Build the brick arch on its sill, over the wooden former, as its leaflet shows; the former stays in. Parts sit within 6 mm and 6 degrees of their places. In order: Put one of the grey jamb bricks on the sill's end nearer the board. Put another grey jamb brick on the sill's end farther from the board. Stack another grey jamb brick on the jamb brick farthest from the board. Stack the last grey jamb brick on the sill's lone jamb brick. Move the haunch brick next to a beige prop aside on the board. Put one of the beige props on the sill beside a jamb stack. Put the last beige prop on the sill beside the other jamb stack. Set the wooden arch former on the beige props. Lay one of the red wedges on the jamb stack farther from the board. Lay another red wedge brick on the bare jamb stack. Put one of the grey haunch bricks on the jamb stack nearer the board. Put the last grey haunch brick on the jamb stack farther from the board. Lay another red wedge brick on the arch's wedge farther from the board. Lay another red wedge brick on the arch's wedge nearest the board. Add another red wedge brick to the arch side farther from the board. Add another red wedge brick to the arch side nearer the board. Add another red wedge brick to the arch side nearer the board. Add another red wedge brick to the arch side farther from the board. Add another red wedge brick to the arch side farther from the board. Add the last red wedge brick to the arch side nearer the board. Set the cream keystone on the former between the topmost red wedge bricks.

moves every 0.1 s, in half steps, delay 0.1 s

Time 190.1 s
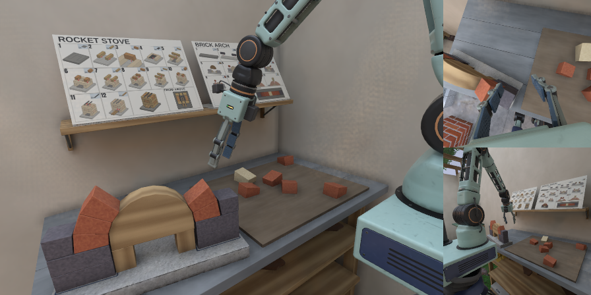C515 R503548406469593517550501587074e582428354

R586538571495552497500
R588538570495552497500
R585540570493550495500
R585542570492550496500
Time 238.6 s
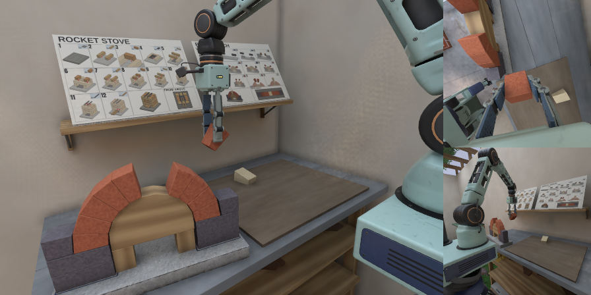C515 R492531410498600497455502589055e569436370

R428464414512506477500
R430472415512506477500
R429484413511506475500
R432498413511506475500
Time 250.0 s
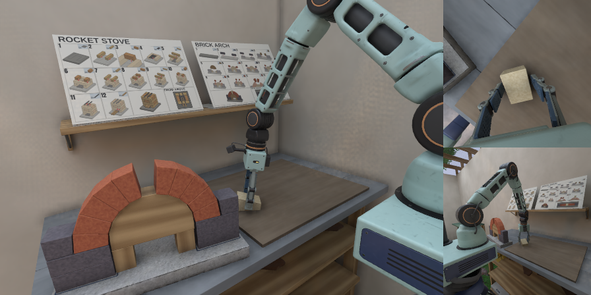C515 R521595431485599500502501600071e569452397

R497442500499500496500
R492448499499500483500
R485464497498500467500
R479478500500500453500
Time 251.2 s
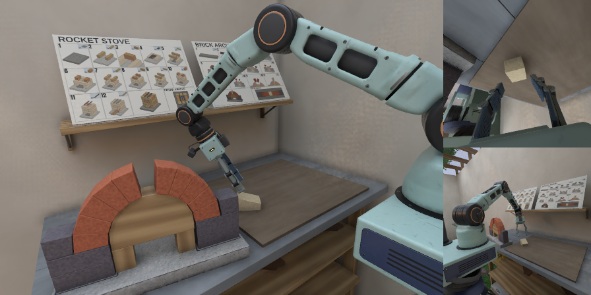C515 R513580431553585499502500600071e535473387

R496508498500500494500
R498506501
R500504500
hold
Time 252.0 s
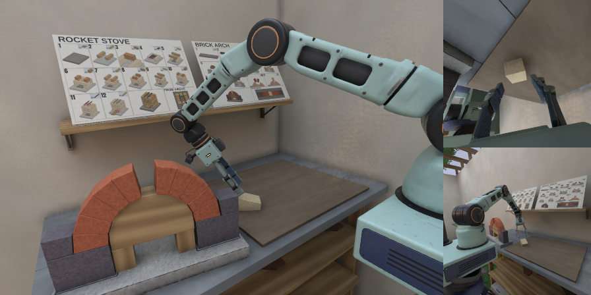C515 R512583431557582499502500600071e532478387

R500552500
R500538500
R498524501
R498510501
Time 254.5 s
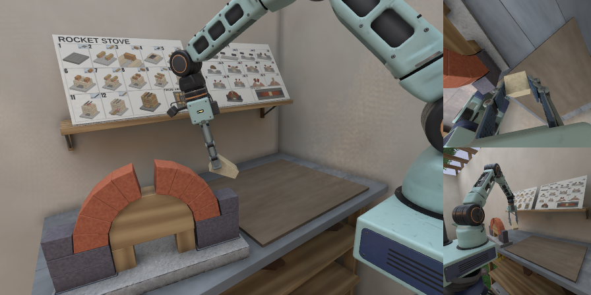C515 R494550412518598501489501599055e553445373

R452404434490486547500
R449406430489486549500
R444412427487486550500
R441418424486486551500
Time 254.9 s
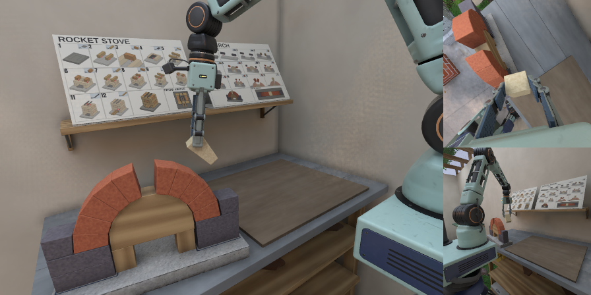C515 R483529397481598495479501598055e571433363

R437432420484486553500
R434450419483486551500
R441476430485488544500
R449498443487490534500
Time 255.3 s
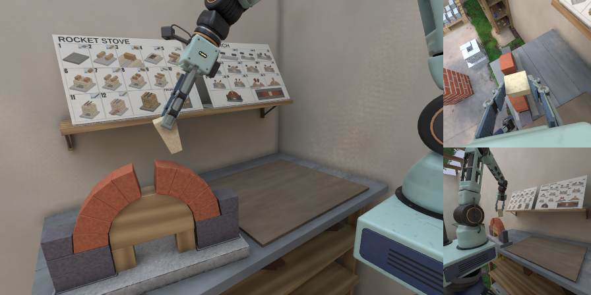C515 R469514380446582481468501595055e582428356

R466512463492494522500
R479518481495498512500
R488514489
R495510497
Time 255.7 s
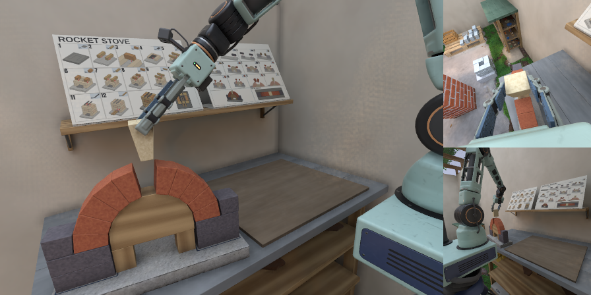C515 R461516371433569474464500593055e581429358

R500506497
hold
hold
R500498500
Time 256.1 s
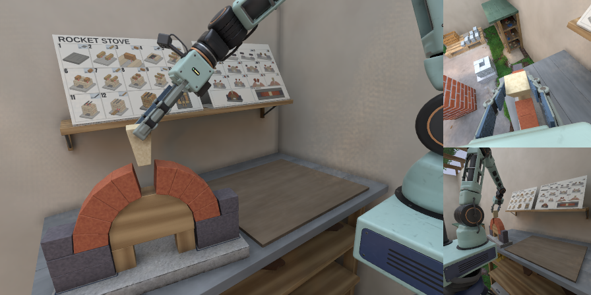C515 R460517370433569473464501593055e580429359

R500500500500498503500
R500516500
R503534500
R501550502500502500500
R501558502
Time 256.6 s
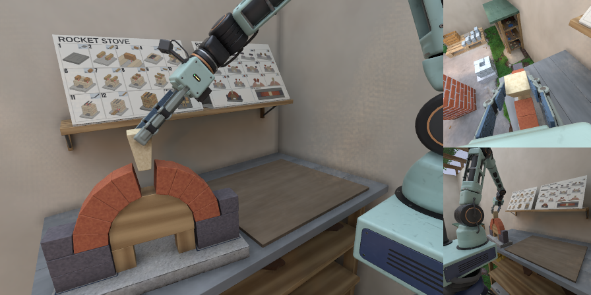C515 R460521370432568473463500593055e579430361

R500550500
R502536499
R503522500
R501514502
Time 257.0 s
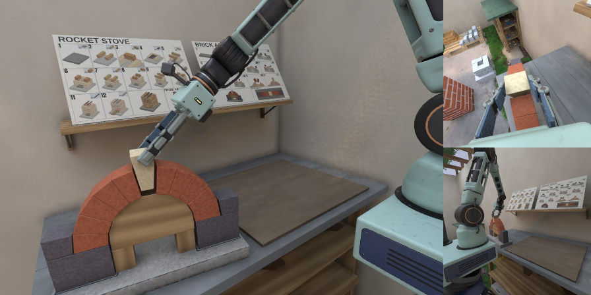C515 R460532370432568473463500593055e576432366

R501510502
R502506499e493500498
Re495500494
R499502498500500500516
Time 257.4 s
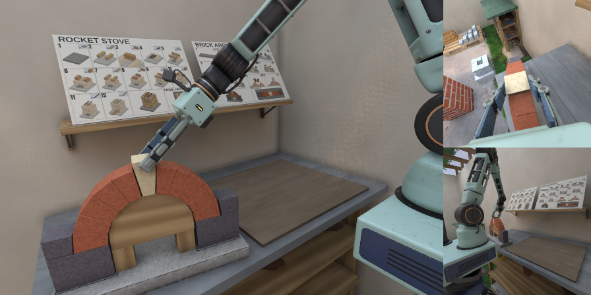C515 R460535370432568473463500593055e575433368

hold
R500502500
hold
hold
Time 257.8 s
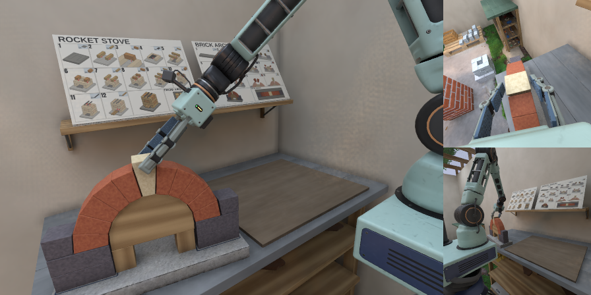C515 R460535370432568473463500593071e574433367

hold
R500480500
R502458499
R503444495
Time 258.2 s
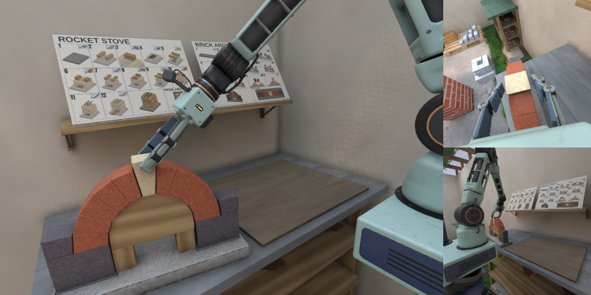C515 R460533370432568473463500593071e575433366

R504444492
R503464495e518492487
Re513500512
Re509504526
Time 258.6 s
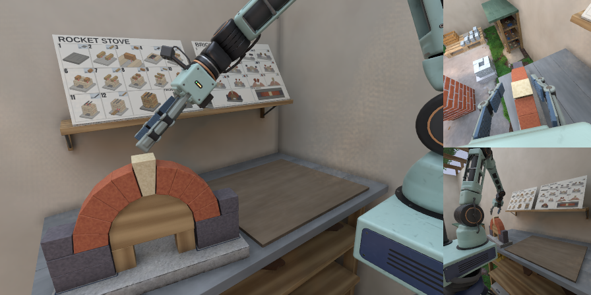C515 R461523369432568473463500593071e580430360

R500502500e512506529
R500502497502500499500e513508531
R500502500e512508532
Re511508535
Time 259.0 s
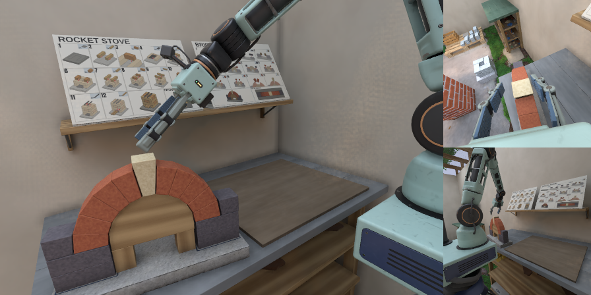C515 R461523369432569474464500593071e582431366

Re513510537
Re511512535
R500502500e511514535
Re511514535
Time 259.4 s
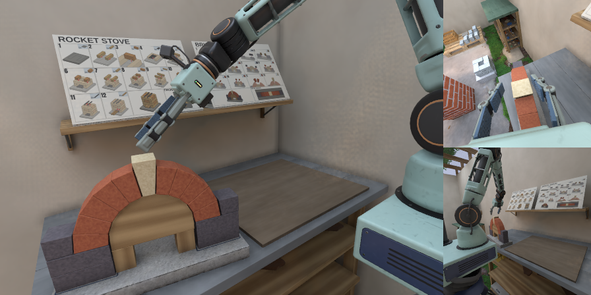C515 R461523369432569474464500593071e585433374

Re511516535
Re510516533
Re509516532
Re507516533
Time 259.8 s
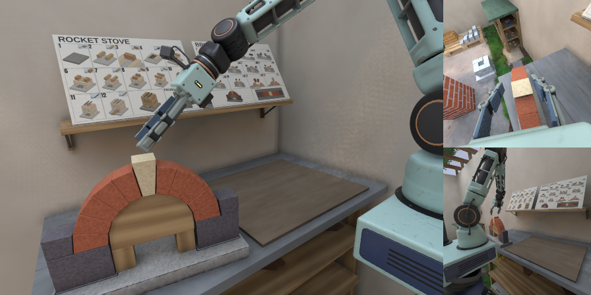C515 R461523369432568474464500593071e588436381

Re506516532
R502500499500500500530e506516529
R513482478e521500503
R533458449e540476464
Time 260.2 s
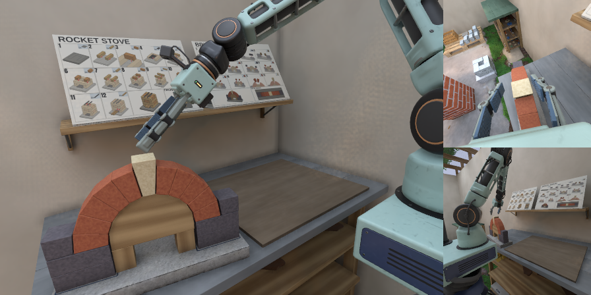C515 R461523369432568474464500593072e589439388

R550448423
R559454411
R554468418499498498500
R544480431
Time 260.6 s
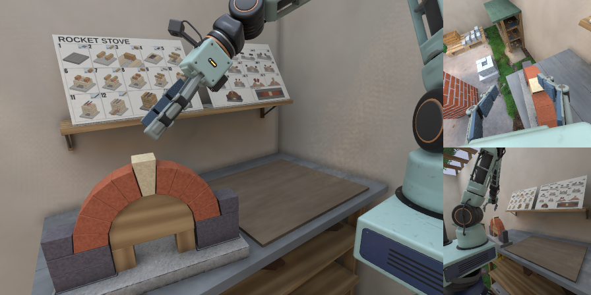C515 R471512354431568474464499593101e600433376

R531490450
R523498465
R515502477
R507504486
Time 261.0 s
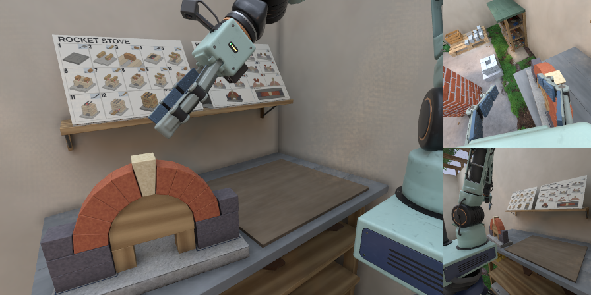C515 R478509343432568474464499593101e607430369

R505504493
hold
hold
hold
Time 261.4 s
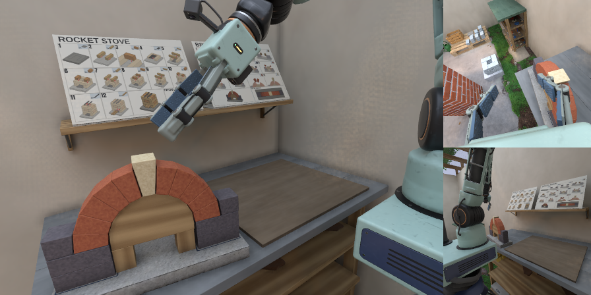C515 R479510341432568473463500593101e608430369

hold
hold
hold
hold
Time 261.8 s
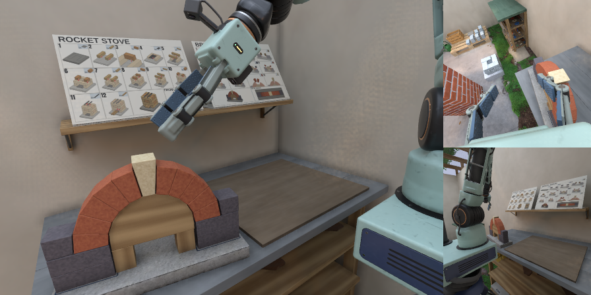C515 R479510341432568473463500593101e608431369

hold
hold
hold
hold
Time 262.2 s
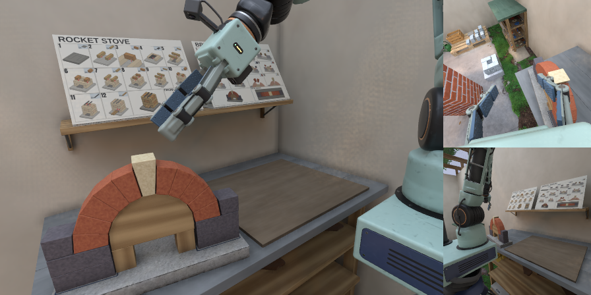C515 R479510341432568473463500593101e608431369

done
